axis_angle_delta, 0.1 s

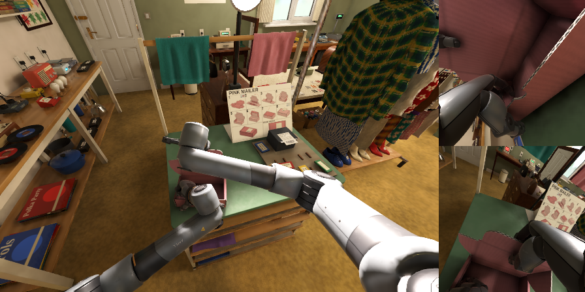R 587 40 961, -6 14 -99, 95 -29 -9, 0, tips 10 40 121, 24 51 123, 6 55 126, -14 60 119. L 492 115 829, -3 56 -83, -99 -10 -3, 39, tips 18 -9 124, 27 -85 126, 6 -44 75, -13 -40 67. Base. Head -6 43. Camera 130 -7 1455, 73 -7 -68, -10 -100 0

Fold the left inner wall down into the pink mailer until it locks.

right position: 0.0 -0.4 -1.0; rotation: -0.61 0.77 0.21 0.9; thumb: 1.1 3.0 -1.5; index: -0.1 -1.5 -0.8; middle: 0.0 -1.2 -0.6; ring: 0.0 -0.1 0.0
left position: 0.3 0.0 0.9; rotation: -0.92 -0.10 -0.39 7.8; gripper: 4.2; thumb: 0.0 0.2 0.0; index: 0.0 -0.3 -0.1; middle: 0.0 0.0 0.0; ring: 0.0 0.0 0.0
base: 0.0 0.0 0.0
head: 0.1 0.0
